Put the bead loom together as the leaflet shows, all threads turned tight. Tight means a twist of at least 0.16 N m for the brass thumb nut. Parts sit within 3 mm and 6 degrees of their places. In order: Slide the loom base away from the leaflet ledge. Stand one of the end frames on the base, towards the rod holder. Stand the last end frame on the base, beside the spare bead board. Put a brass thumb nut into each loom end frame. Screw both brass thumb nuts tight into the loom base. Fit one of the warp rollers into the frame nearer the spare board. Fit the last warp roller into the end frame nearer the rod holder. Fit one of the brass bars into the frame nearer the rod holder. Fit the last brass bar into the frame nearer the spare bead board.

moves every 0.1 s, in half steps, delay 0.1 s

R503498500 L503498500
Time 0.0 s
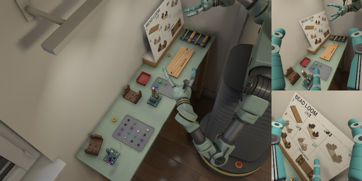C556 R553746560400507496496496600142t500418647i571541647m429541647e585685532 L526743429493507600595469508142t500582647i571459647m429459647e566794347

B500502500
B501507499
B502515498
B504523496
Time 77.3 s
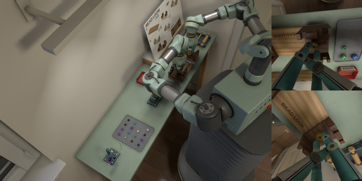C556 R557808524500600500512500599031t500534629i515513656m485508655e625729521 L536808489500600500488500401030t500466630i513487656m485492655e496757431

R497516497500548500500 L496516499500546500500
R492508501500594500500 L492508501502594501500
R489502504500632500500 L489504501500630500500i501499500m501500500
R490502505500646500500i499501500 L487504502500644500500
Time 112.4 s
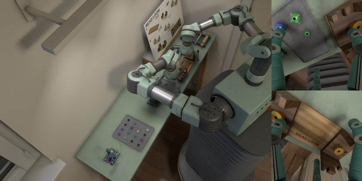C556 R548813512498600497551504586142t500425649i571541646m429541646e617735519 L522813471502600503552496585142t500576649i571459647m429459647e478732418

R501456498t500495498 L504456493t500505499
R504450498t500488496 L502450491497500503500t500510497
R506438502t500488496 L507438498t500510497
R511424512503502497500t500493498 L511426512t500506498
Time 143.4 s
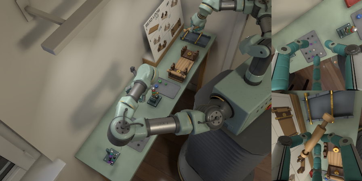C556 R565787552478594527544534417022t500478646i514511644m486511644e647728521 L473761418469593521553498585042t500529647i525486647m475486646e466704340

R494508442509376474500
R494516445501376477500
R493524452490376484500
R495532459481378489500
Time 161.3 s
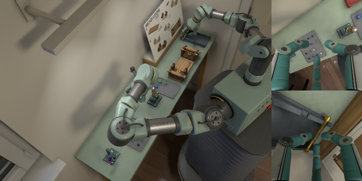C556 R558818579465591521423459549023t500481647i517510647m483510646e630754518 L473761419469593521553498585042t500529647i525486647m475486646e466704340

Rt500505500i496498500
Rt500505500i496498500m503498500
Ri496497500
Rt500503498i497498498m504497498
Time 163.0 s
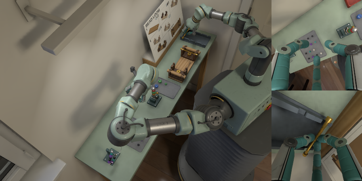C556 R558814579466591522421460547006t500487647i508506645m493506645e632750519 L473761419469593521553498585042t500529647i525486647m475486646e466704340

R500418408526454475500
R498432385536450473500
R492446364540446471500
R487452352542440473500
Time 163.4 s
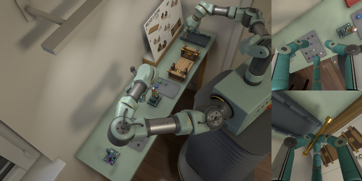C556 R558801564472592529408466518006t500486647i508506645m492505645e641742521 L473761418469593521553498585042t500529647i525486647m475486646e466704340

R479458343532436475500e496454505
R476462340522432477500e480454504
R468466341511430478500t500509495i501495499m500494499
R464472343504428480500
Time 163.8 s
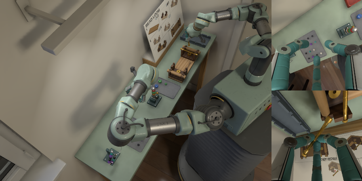C556 R555794539473589536405480478006t500486647i508506645m492505645e640734521 L473761418469593521553498585042t500529647i525486647m475486646e466704340

R460480353487428484500
R460486366472430487500
R460492384455436488500
R458498401448440490500
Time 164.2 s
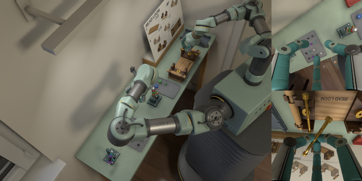C556 R548792514471594518420486442006t500486647i509505645m492505645e632732522 L473761418469593521553498585042t500529647i525486647m475486646e466704340

R459506415446446493500
R461514425449450496500
R467522440459460499500
R475526455470468501500
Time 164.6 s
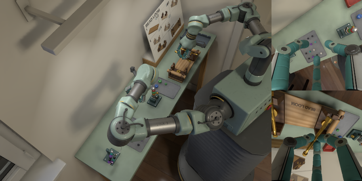C556 R541793499476595480439469427007t500486647i509505645m492505645e624737521 L473761418469593521553498585042t500529647i525486647m475486646e466704340

R485526471482476503500
R492522482489482504500
R497518492495488503500
R498514496497492503500
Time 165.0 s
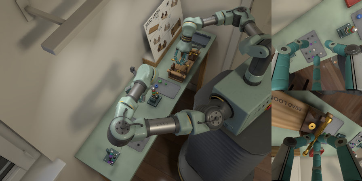C556 R538798493479592466451460423007t500486647i509505645m492505645e621741520 L473761418469593521553498585042t500529647i525486647m475486646e466704340

R501508498
hold
hold
hold
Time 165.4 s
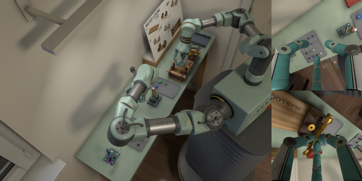C556 R538800493479591465453459422007t500486647i509505645m492505645e621742519 L473761418469593521553498585042t500529647i525486647m475486646e466704340

hold
hold
R504498501
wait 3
R504502498502500501500
R504506498
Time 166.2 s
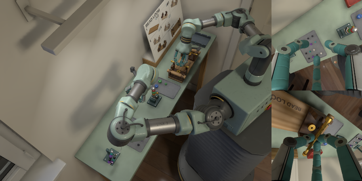C556 R538800493479591465453459422007t500486647i509505645m492505645e621742519 L473761418469593521553498585042t500529647i525486647m475486646e466704340

R504516498
R504522501
R504528501
R503528500
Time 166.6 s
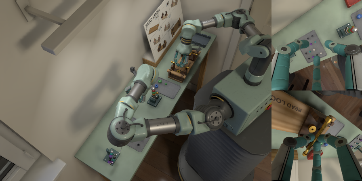C556 R538803493478591466453459422007t500486647i509505645m492505645e621744519 L473761418469593521553498585042t500529647i525486647m475486646e466704340

hold
R503508497
hold
hold
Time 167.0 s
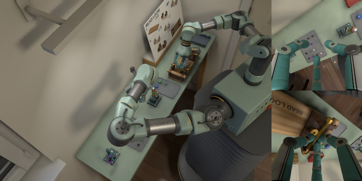C556 R538806493478591466453459422007t500486646i509506645m492505645e621746519 L473761418469593521553498585042t500529647i525486647m475486646e466704340

hold
Rt500507496i501497499m501496498
Rt500502499i500499500m500498500
Rt500499500i501500500m499500500
Rt500498500i502501500m498501500
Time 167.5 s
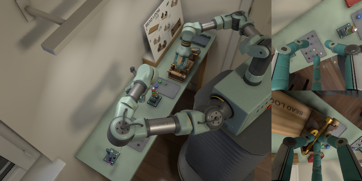C556 R538806493478591466453459422008t500485647i509506645m492506646e621746519 L473761418469593521553498585042t500529647i525486647m475486646e466704340

Rt500497500i503501500m497502500
Rt500497500i504502500m496502500
Ri503501500m497501500
Rt500499500i503501501m496502501
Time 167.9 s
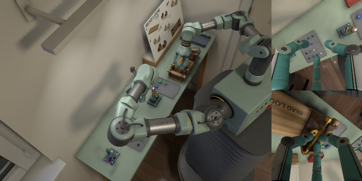C556 R538806493478591466453459422015t500482647i512508645m488508645e621746519 L473761418469593521553498585042t500529647i525486647m475486646e466704340

R503494500i503501501m496501501
R505478504
R510458506504500501500t500496500i505503501m495503501
R526438512523502504500t500488500i512507501m488507500
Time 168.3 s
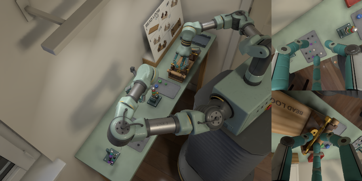C556 R539804494478591466453460421021t500481647i515509646m485509646e622744519 L473761418469593521553498585042t500529647i525486647m475486646e466704340

R549430516544506504500t500486500i513507501m487508500e541424514
R584434522560508504500
R611444527566508503500
R632450531564508502500m498501500
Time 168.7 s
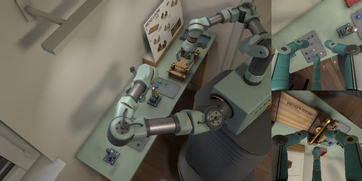C556 R550793498475597494451483415048t500467647i527516647m472516646e632731522 L473761418469593521553498585042t500529647i525486647m475486646e466704340

R636452532557508501500
R616458528547506501500
R585466520535504499500
R549480510523502498500
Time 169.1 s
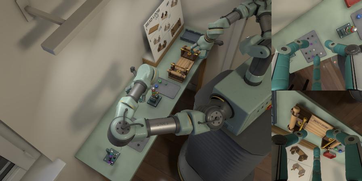C556 R569786504474594524448507415049t500467647i528516647m472517646e647723521 L473761418469593521553498585042t500529647i525486647m475486646e466704340

hold
hold
hold
hold
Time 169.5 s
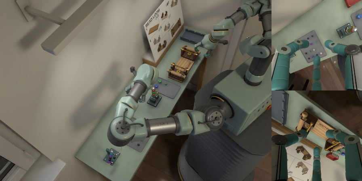C556 R572785505475593529447512416049t500467647i528516647m472517646e648722521 L473761418469593521553498585042t500529647i525486647m475486646e466704341

hold
hold
hold
hold
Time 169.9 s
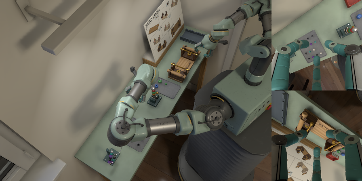C556 R572785505475593528447512416049t500467647i528516647m472517646e648722521 L473761418469593521553498585042t500529647i525486647m475486646e466704340

hold
hold
hold
hold
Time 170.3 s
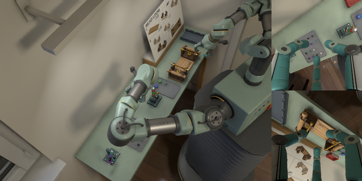C556 R572785505475593528447512416049t500467647i528516647m472517646e648722521 L473761418469593521553498585042t500529647i525486647m475486646e466704340

done
